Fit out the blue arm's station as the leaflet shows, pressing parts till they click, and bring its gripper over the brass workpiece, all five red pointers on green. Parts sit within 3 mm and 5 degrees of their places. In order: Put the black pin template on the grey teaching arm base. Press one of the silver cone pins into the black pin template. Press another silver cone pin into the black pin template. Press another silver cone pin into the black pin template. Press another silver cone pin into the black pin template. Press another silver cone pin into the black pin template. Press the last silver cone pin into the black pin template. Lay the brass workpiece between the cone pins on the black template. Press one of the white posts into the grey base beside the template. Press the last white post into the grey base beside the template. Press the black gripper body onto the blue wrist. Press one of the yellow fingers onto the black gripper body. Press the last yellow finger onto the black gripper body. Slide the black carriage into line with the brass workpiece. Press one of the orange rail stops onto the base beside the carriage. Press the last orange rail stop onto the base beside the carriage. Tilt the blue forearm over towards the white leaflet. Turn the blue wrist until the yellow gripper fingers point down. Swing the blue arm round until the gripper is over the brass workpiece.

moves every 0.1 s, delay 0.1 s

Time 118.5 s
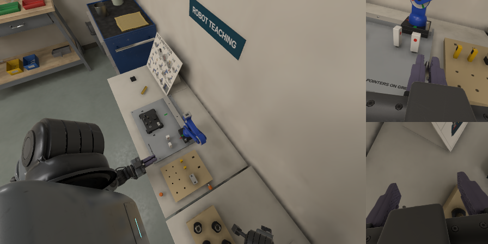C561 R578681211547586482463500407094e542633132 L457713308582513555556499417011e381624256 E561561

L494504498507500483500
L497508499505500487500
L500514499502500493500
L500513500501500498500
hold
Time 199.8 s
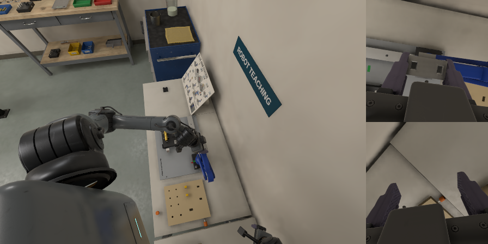C561 R575704213508600497463500407094e503651155 L527692317550586509518500402055e415630323 E561561

hold
hold
hold
hold
L499499500
L496494500
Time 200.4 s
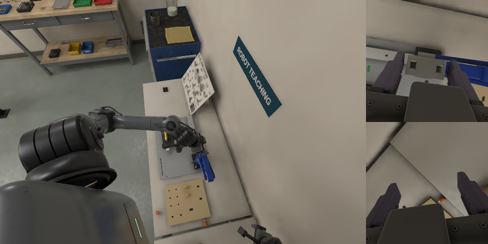C561 R575704212508600497463500407094e503651155 L527692317550586509518500402070e415630323 E561561

L493488499
L492485499
L490486496
L482490484
L474497472
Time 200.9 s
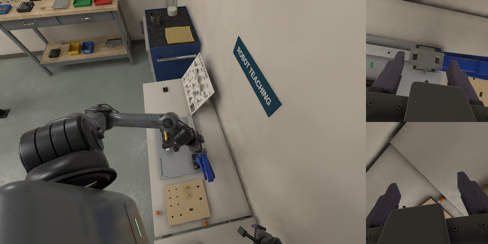C561 R575704213508600497463500407094e503651155 L524686316550586509518500402070e412628325 E561561

L472510462
L476521459
L478529460
L479532462500500500500
L481535464
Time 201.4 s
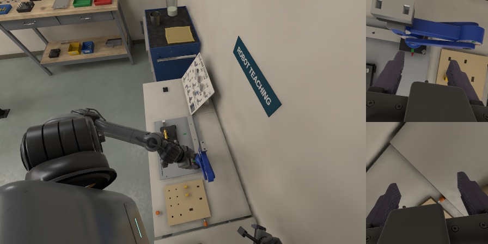C561 R575704212508600497463500407094e503651155 L510693297549587509518500402070e399626318 E561561

L483538465
L484540467
L485542469
L487544473
L489546476
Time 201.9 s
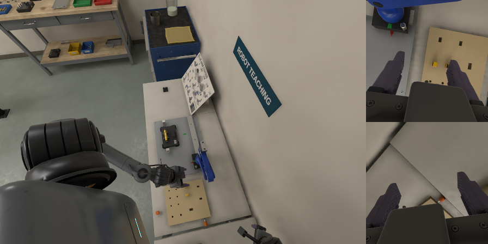C561 R575704212508600497463500407094e503651155 L501715278549587509518500402070e397632304 E561561

L492547482
L495543489e513513486
L498526495
hold
hold
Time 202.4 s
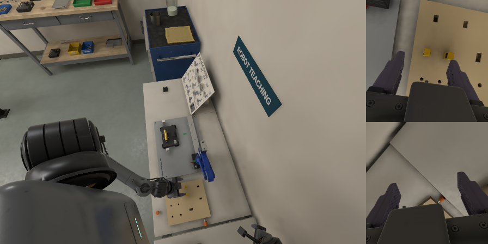C561 R575704212508600497463500407094e503651155 L497736270549586510518500402070e402639294 E561561

hold
L500500500500500500460
L500500500500500500460
L500500500500500500460
hold
L500500500500500500468
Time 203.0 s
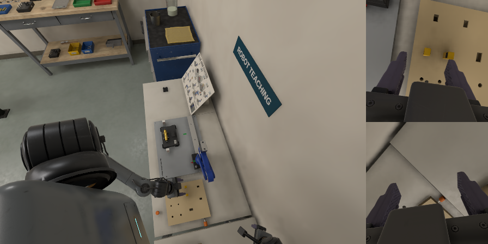C561 R575704212508600497463500407094e503651155 L497737270549586509518500402056e402639294 E561561

hold
hold
hold
hold
hold
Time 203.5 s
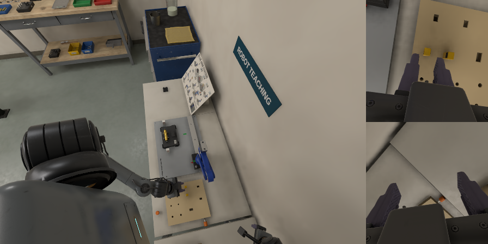C561 R575704212508600497463500407094e503651155 L497737270549586509518500402024e402639294 E561561

L501502500
L508513502499501501500
L515524503
L515524503500501500500
L510517501
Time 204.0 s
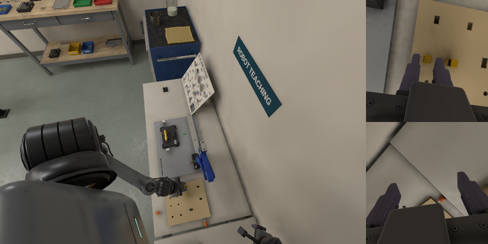C561 R575704213508600497463500407094e503651155 L501743270549587508517500401024e406642293 E561561

L504509501
hold
hold
hold
L500500500500500500476
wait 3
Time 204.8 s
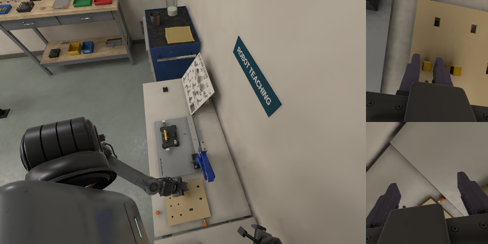C561 R575704212508600497463500407094e503651155 L503747271549587508517500401024e410644291 E561561

hold
hold
hold
hold
L500495500
